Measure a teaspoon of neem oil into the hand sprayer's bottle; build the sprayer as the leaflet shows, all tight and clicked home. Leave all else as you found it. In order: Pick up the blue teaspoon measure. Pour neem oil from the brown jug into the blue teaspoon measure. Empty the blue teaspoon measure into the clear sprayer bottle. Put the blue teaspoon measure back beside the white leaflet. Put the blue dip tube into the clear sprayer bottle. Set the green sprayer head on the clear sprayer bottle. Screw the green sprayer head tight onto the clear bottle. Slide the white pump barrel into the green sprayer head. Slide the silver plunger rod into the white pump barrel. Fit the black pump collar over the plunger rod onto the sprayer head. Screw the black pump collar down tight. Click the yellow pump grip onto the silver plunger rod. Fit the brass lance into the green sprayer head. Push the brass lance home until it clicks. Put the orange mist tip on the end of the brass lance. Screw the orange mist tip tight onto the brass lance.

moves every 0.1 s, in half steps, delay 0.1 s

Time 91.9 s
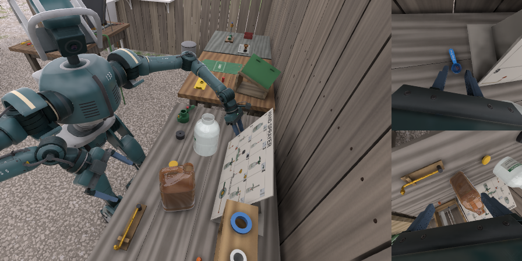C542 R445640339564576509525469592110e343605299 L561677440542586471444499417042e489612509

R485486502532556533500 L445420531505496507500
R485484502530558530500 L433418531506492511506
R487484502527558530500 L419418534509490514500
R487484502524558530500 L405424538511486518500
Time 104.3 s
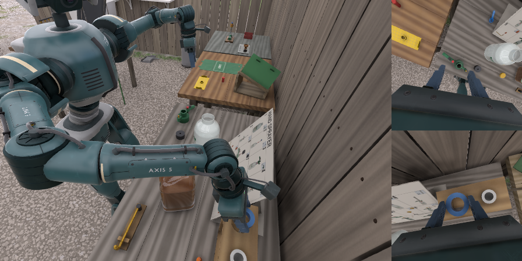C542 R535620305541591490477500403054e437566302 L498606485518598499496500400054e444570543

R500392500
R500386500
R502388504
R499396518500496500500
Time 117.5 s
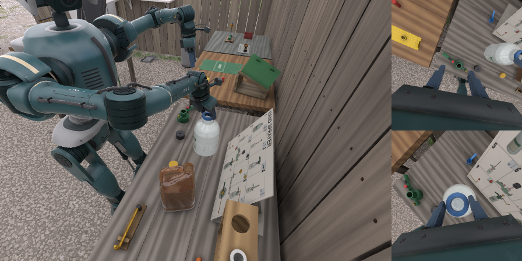C542 R516633420529591530572500431054e461569340 L498606485518598499496500400054e444570543

hold
hold
R500500500500500500505 L497502497500490500500
R500500500500500500519 L493506496500476500503
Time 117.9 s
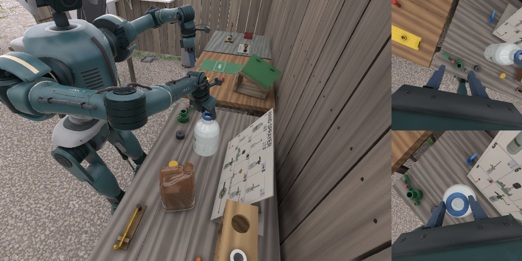C542 R516633420529591530572500431054e461569340 L498606485518598499496500400054e444570543

L488514492500456503500
L485520489500438503500
R500496500 L482526487500422503500
R499490499 L480532487499412504500
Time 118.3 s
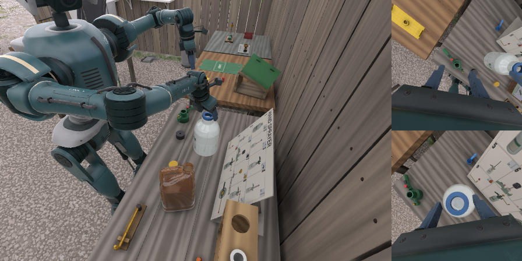C542 R516633420529591530572500431073e461569340 L496609484517599504525500403057e446570542

R498476496 L478536488499406504500
R494462489 L481538488497404503500
R483446471497500503500 L484538488497402503500
R470440447495500506500 L485538489497404503500e515496489
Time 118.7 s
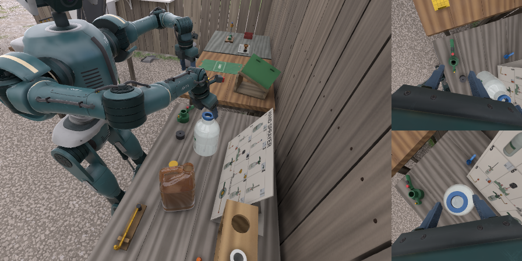C542 R515628419529591530572500431073e461567338 L491616481509599512579500438057e451570540

R454440423493500507500e466454433 L485540489499404501500e514500494
R439446401492500509500e453456416 L487540491497404500500e507506495
R432454385489500509500e441466408 L487542491497404500500e504510498
R427462378488500510500e431474407 L490540491496404499503e500508500
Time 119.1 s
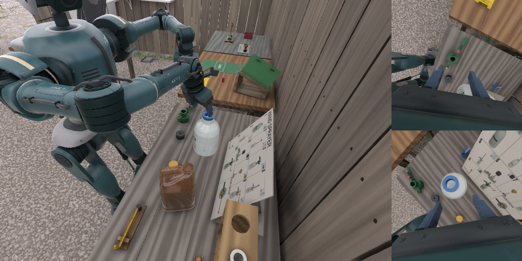C542 R506616404525593526572500431073e454558325 L488624479499599512600500503057e454571538

R427466378489498512500e426480412 L490540491497406497500
R426468377489500512500e417484416 L491542492499404499500
R424470376489500512500e412492421 L491542492499404499500
R424474376488500513500e408498429 L494542492497404497500
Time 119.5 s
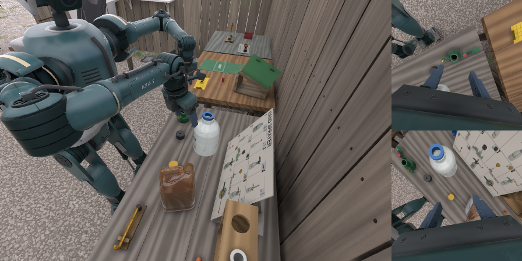C542 R493609382519596519572500431073e438554306 L487632477494600508580500560060e454573538

R424476373488500513500e403504435 L495542493498404496500
R426480374489500512500e402512444 L495542493500404497500
R427484376489500512500e398514452 L497542494500406497500
R427488378489500512500 L497542494501404496500
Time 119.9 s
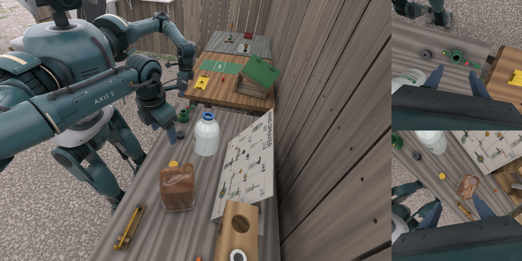C542 R476603352511599511572499431073e418555292 L485642475493600501516500599060e453574539

R430496387489500512500 L498542496501404496500
R436504395491500510500 L498542496503404497500
R450512413492498509500 L499542499503406497500
R459514429493500507500 L499542499503404497500
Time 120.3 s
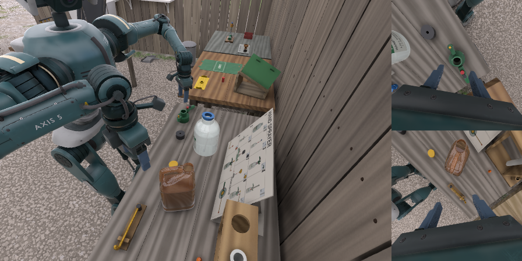C542 R462602329504600504572500431073e398560285 L485651474496600498449500586060e452577539

R471514452495500506500 L499544499504404498500
R482512470496500504500 L500542497503406500500
R492508485 L499538499503414500500e511506494
R497504494 L499532499503426500500
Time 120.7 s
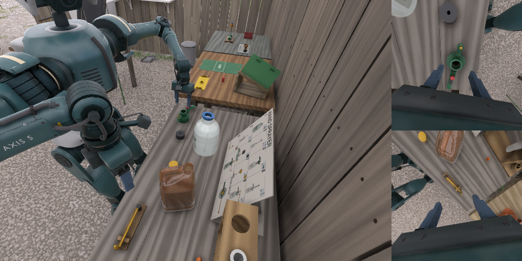C542 R456605318501600501573500431073e390564283 L484660474499600499406500534060e454580538

L500522500503446500500
L500516500503466500500
L500506500501484499500
hold
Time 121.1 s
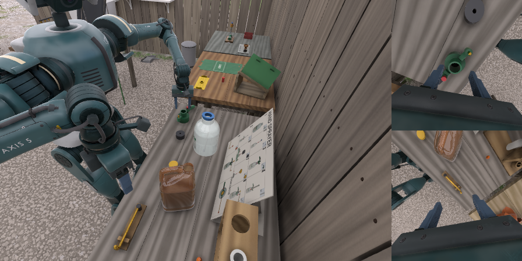C542 R456605317500600500572500431073e389565283 L484665474500600500400500493060e456581536

hold
hold
hold
hold
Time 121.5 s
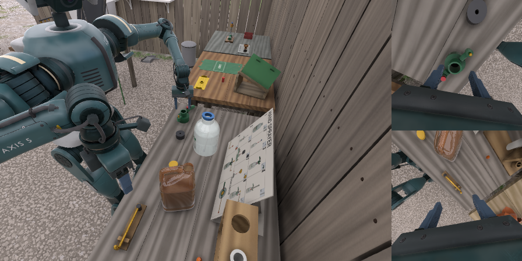C542 R456605317500600500572500431073e389565283 L484665474500600500400500491060e456581536

hold
L501508501
L503514503
L503524506499500501500
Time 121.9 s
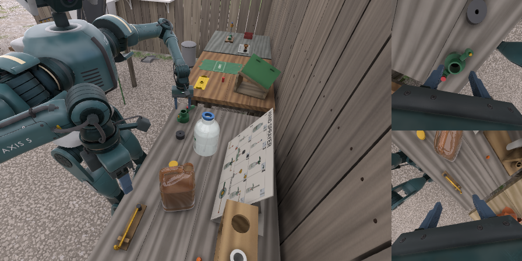C542 R456605317500600500572500431073e389565283 L484666474500600500400500492060e456582536

L503530506
L503534503
L501532501
L501528501
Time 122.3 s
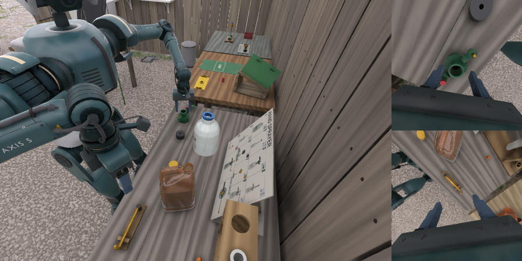C542 R456605317500600500572500431073e389565283 L485672475499600500400499492060e457583536

L500526500
L500520500
L500514500
hold
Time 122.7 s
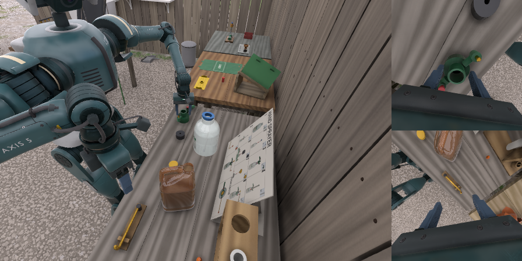C542 R456605317500600500572500431073e389565283 L485677475499600500400499492060e458585534

hold
L500500500500500500460
L500500500500500500460
L500500500500500500460
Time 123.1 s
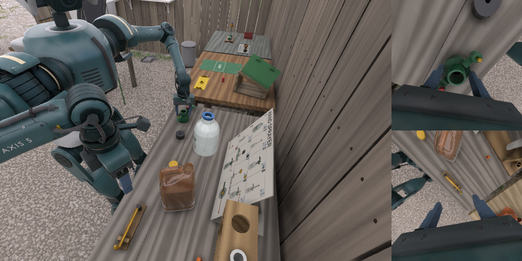C542 R456605317500600500572500431073e389565283 L485678475500600500400500492060e458586534

L500500500500500500460
L500500500500500500460
L500500500500500500490
L500500500500500500490
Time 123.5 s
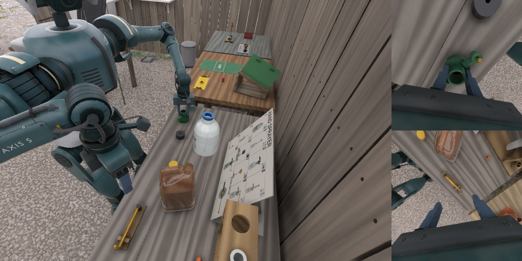C542 R456605317500600500572500431073e389565283 L485678475500600500400500492038e458586534

L500500500500500500490
hold
hold
hold
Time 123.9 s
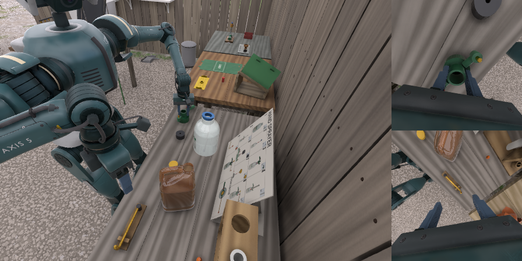C542 R456605317500600500572500431073e389565283 L485678475500600500400500492037e458586534

hold
hold
hold
hold
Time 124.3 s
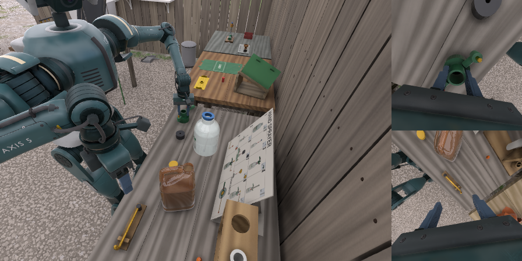C542 R456605317500600500572500431073e389565283 L485678475500600500400500492037e458586534

L500494500
L500484500
L501464499
L500444497500502500500
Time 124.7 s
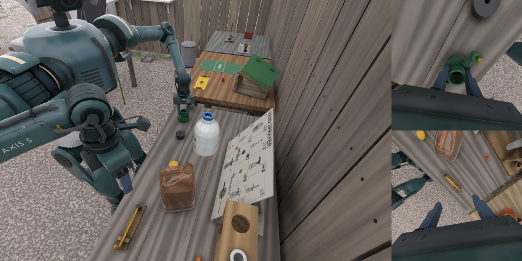C542 R456605317500600500572500431073e389565283 L485677475500600500400500492037e458585534

L502420491500504500500
L506400481500508500500
L513388466501512501500e515466495
L517384453501514501500e532470480
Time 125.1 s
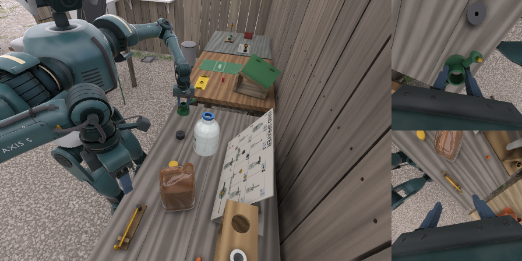C542 R456605317500600500572500431073e389565283 L486661473500600499400500494037e455581537

L524386438501518501500e550470467
L527390427500518500500
L532398418500518500500
L535406409500518500500
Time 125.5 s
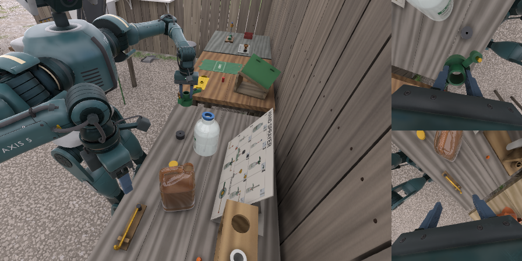C542 R456605317500600500572500431073e389565283 L491637461499600500400499506037e465574530

L534420407500518500500
L533436411501516499500
L531458420500514497500
L524476433499512499500
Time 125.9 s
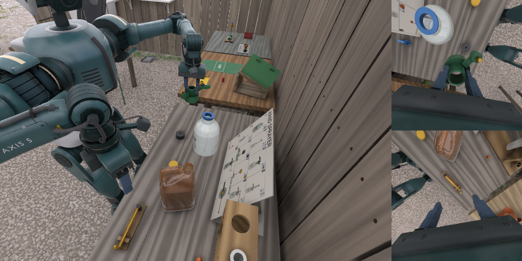C542 R456605317500600500572500431073e389565283 L498620442499600501402499518037e479568514

L518492454499508499500
L513500471500504500500
L505502486500502500500
hold
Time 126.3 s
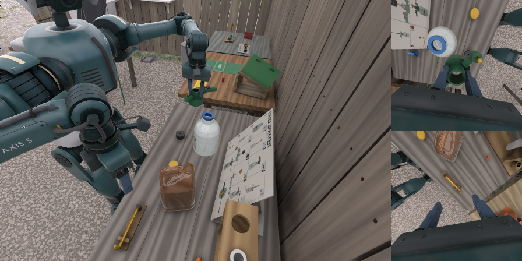C542 R456605317500600500572500431073e389565283 L502617431500600500403500525037e484567504

L500500500
hold
hold
hold
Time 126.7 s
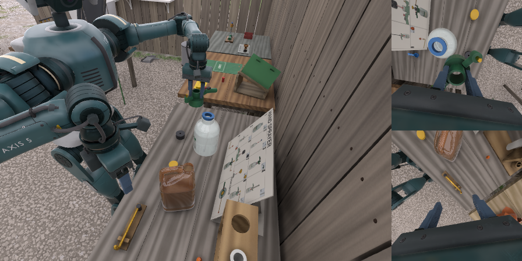C542 R456605317500600500572500431073e389565283 L502617431500600500403500525037e485567503

hold
hold
hold
hold
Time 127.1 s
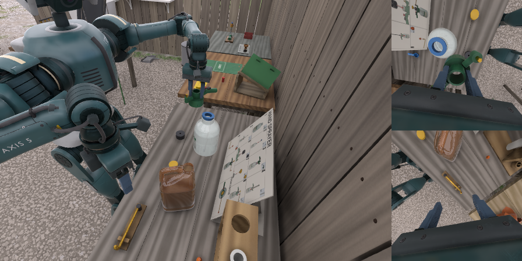C542 R456605317500600500572500431073e389565283 L502617431500600500403500525037e485567503

hold
hold
hold
hold
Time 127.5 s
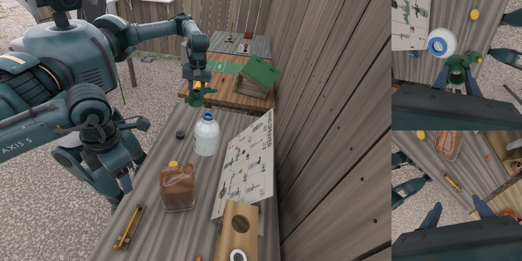C542 R456605317500600500572500431073e389565283 L502617431500600500403500525037e485567503

hold
hold
hold
hold
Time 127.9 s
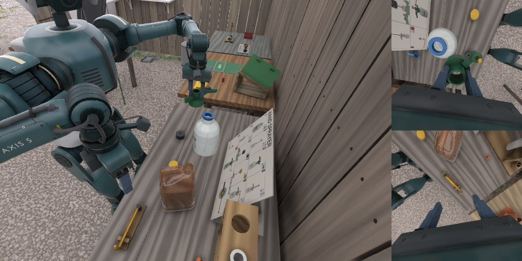C542 R456605317500600500572500431073e389565283 L502617431500600500403500525037e485567503

hold
hold
hold
hold
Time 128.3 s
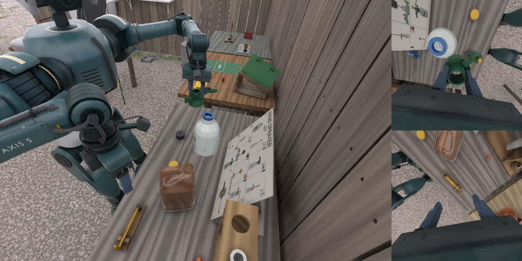C542 R456605317500600500572500431073e389565283 L502617431500600500403500525037e485567503

hold
hold
hold
hold
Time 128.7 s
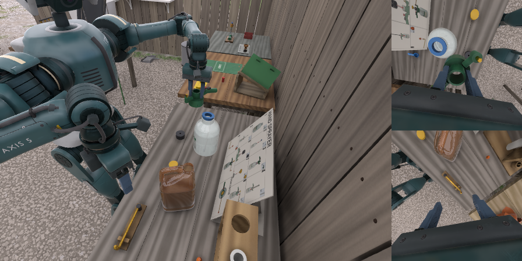C542 R456605317500600500572500431073e389565283 L502617431500600500403500525037e485567503

hold
hold
hold
hold
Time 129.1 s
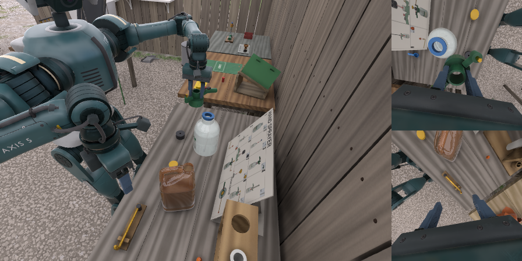C542 R456605317500600500572500431073e389565283 L502617431500600500403500525037e485567503

hold
hold
hold
hold
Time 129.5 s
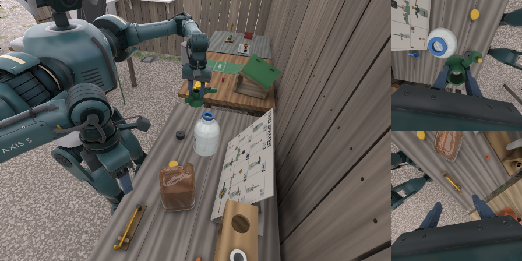C542 R456605317500600500572500431073e389565283 L502617431500600500403500525037e485567503

hold
hold
hold
hold
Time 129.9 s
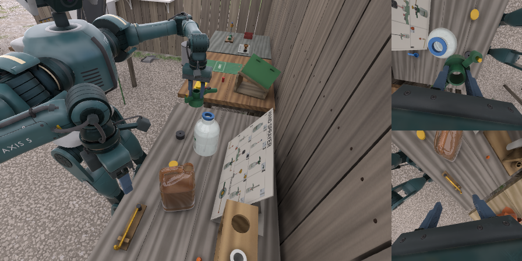C542 R456605317500600500572500431073e389565283 L502617431500600500403500525037e485567503

hold
hold
hold
hold
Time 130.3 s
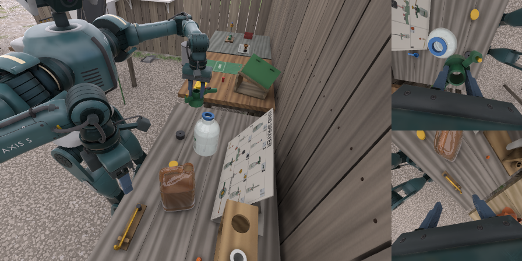C542 R456605317500600500572500431073e389565283 L502617431500600500403500525037e485567503

hold
hold
hold
hold
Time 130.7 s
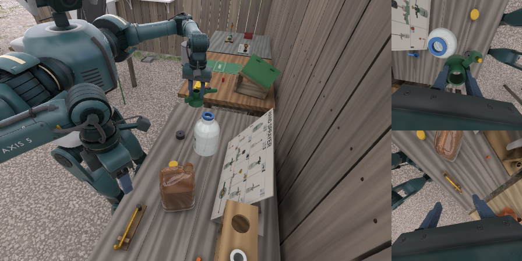C542 R456605317500600500572500431073e389565283 L502617431500600500403500525037e485567503

L505502494
L514504488
L526508478
L534512469
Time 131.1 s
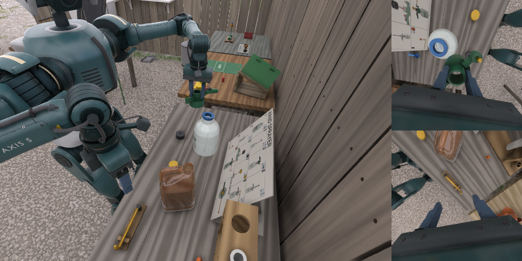C542 R456605317500600500572500431073e389565283 L503618430500600500403500525037e485567502

L540514463
L542514460499500499500e515502454
L538514465e511500461
L533514470
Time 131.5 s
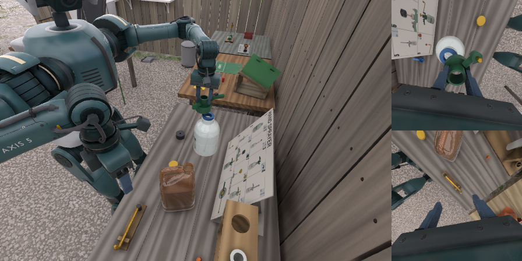C542 R456605317500600500572500431073e389565283 L511621423499600500403499525037e488568493

L520512481
L511508491
L503506497
L501502499
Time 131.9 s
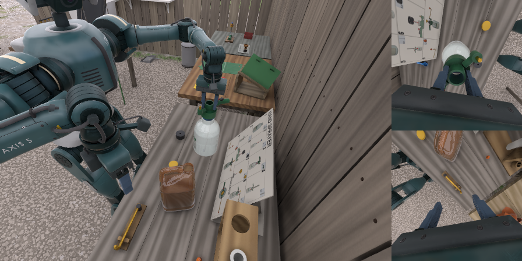C542 R456605317500600500572500431073e389565283 L516623418500600500403500525037e490569488

L500500500500498500500
hold
hold
hold
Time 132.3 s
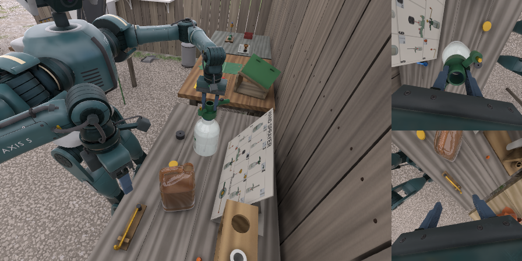C542 R456605317500600500572500431073e389565283 L516624418500600500403500524037e490569488

hold
L500502500
L500506500
L500510500
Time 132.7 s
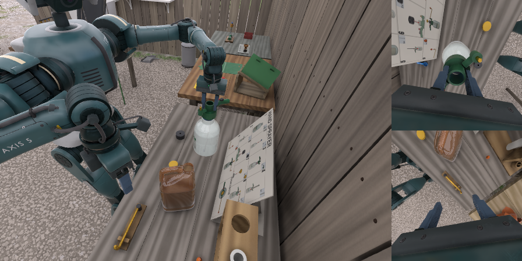C542 R456605317500600500572500431073e389565283 L516624418500600500403500524037e490569488

L500512500
L500510500
L500512500
L500516500
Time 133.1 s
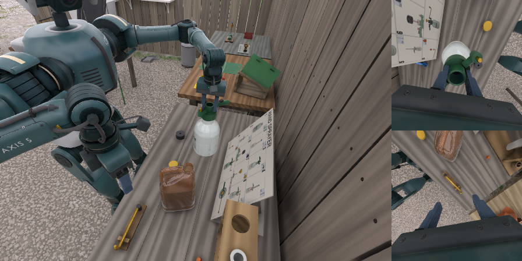C542 R456605317500600500572500431073e389565283 L516625418500600500403500524037e490570488

L500500500
hold
hold
hold
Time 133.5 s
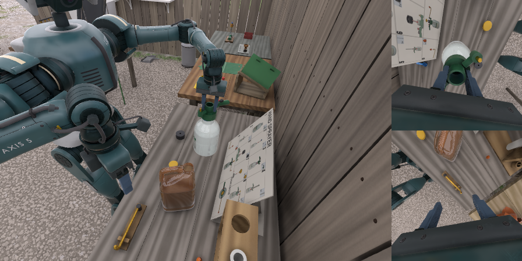C542 R456605317500600500572500431073e389565283 L516625418500600500403500524037e490570488

hold
hold
hold
L500500500501502499500
